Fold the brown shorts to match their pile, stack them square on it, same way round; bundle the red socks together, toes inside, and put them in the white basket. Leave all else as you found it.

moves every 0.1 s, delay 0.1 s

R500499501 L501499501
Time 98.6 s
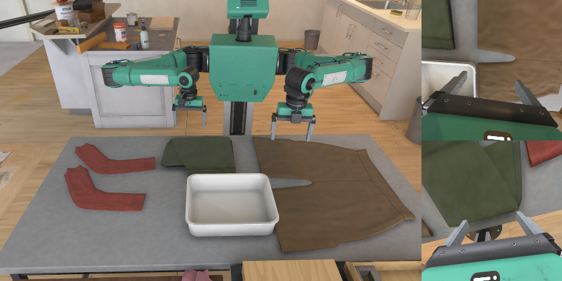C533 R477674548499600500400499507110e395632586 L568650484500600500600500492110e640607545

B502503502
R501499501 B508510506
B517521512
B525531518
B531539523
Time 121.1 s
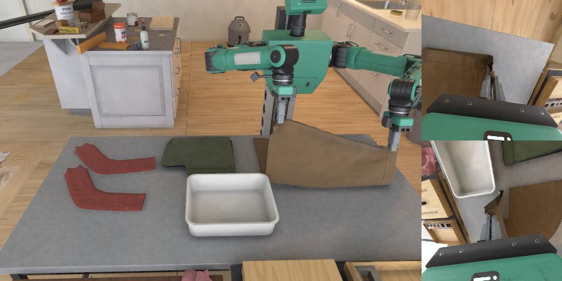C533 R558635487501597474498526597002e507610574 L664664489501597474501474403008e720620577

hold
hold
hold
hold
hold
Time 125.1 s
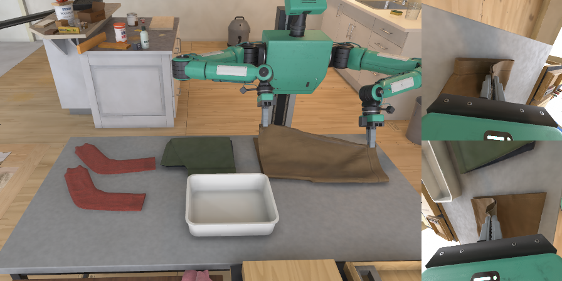C533 R557670540501585447498553585002e469629600 L663682520501585447502447415005e744630595

R500524519496500500500 L500512512496500499500e502505502
R500524518496500500500 L500512511496500500500e503507503
R499525517496500500500 L500513510496500500490e504509503
R499524516496500500500 L501513509496500500500e502508502
R499522514497500500500 L500510508496500500500
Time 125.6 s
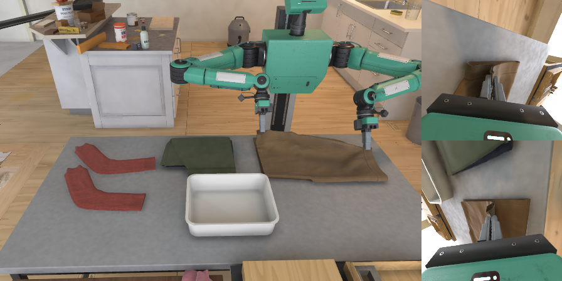C533 R556684550501580440498560580002e466636604 L663690526501580441502441420004e747634597

R500520512497500500500 L500510508497500500500
R500518509 L500508506498500500500
R500515507498500500500 L501507504498500500500
R500512504 L500506502
R500508503499500500500 L500505502499500500500
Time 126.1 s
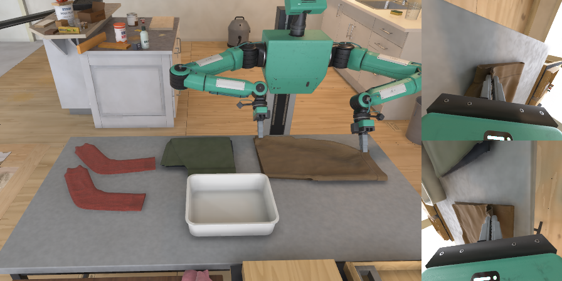C533 R556694555502578437498563578002e465642606 L663695529501578437502437422004e748637598

R499504502
hold
R500499501
hold
R500499500499500501510 L500499501499499500510
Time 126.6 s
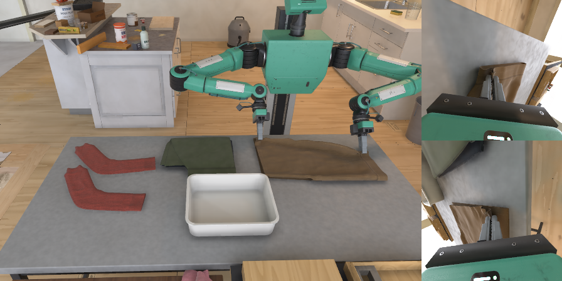C533 R556697556502577436498564577002e465644606 L663696529501577436502436423004e748638598

R500498500 L500498500499499499508
R500498499499500500505 L500498499500500499509
R500497498 L500497499500500500500
R500497498500500500507 L500497499500500500507
R500497499 L501497499
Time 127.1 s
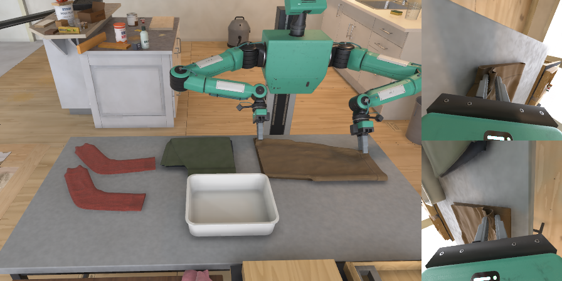C533 R556697555501576435498565576023e465644606 L663696529502576435502435424023e747638598

R500497499500500500507 L501497498500500500506
R500497498 L500497498
R501497499 L500497499
R501497502501500500500 L500497502501500500500
R500497505503500500500 L500497505503500500500
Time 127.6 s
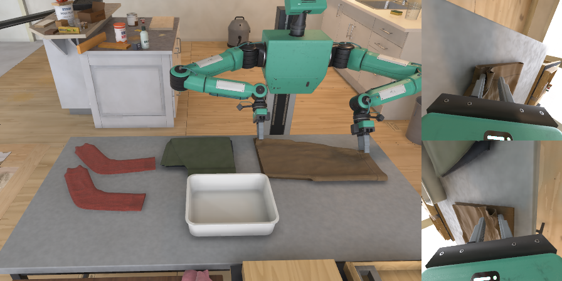C533 R556696554501576435498565576030e465643606 L663695528502577436502436424029e747637598

R500495509506500500500 L500496509506500500500
R500494512508500501503 L500494511507500500503
R500492513509500501500 L499492513509500501500
R500491513510500500500 L499491513510500501505
R500490512510500500500 L500490512510500500500
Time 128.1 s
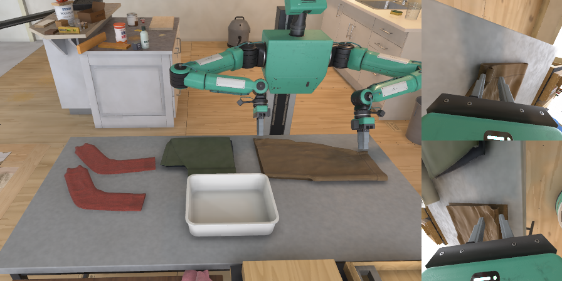C533 R556693559501584446498554584033e465641605 L663692533501584446502446416029e748634598

R500489511510500500503 L500489511510500500500
R500487510510500500500 L499488511511500501500
R500487509511500501500 L499487510511500501500
R500486508510500501500e503487496 L500485508510500500500e499496498
R500485507510500500500 L500484506510500500504e494488495
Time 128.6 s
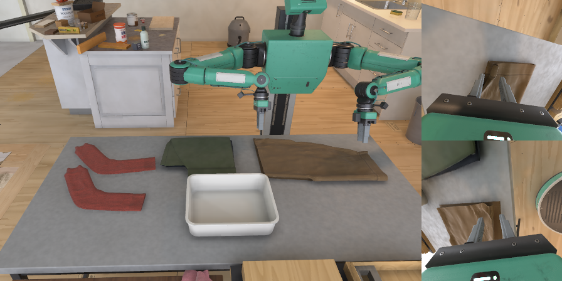C533 R556687564500593463497537593036e466636604 L663686538501593463502463407034e747630597

R500483506510500500500 L500483506510500500500
R500482505510500500504 L499482505510500500505
R500483504510500500500 L500484504510500500500
R500484502509500500500 L500484502509500500500
R500487502507500501500 L500487502506500501500
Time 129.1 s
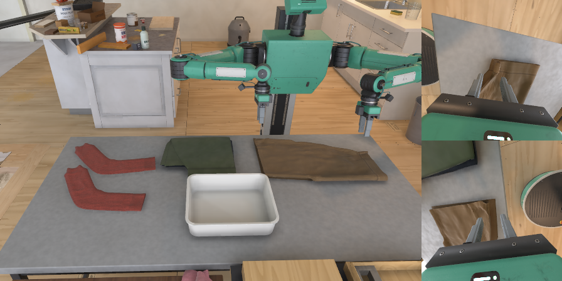C533 R556679567501598480497520598040e467630603 L663678540501598480502480402039e745625595

R500490502504500501500 L500490502504500501500
R501494501502500500500
R500498501
hold
hold
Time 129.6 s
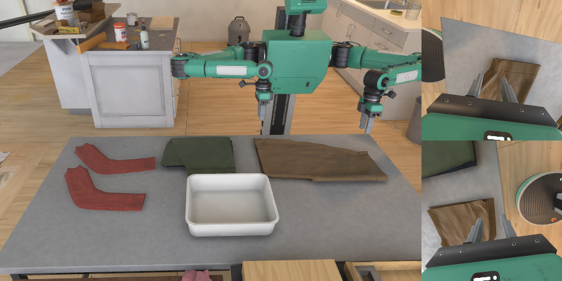C533 R556675567500599486497514599040e468628601 L663675540500599485502485401039e744623595

L500499501
hold
R502499500 L500499500
R506499499500498501500 L500499498501502499500
R511499497499495502500 L501499495501505499500
R516499496499493502500 L502500493501507500500
R520498495499492502500 L502500492500509500500
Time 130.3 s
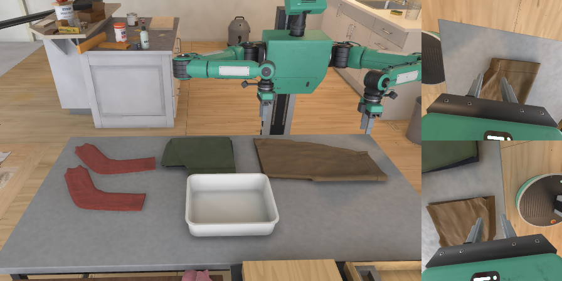C533 R559675566499599485492515599040e470628599 L663675538500599486498486401039e743623594

R524498493499490502500 L502499490500510499500
R528499492498488503500 L502499487501512499500
R532499490498486503500 L502500485501514499500
R535499490498485504500 L503500484501516499500e494500494
R536499489498484504500 L503500484501517499500e492498493
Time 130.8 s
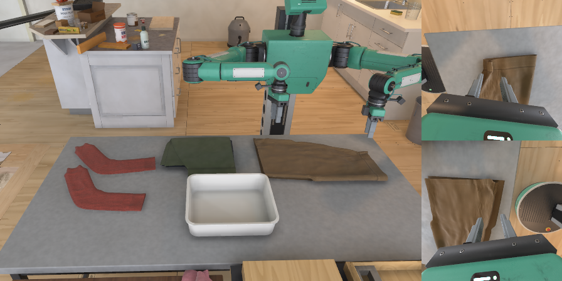C533 R573675561498598482471516594040e482626586 L664675531499599488476488404039e741624592

R537499489498483504503 L502500483501517499503
R537499488498483504500e536493478 L502500483501516499500
R537499488498484504500 L502500483501517499500
R537500488498484503500 L503500483501517499500
R537501488498483503500 L502500483501517499500
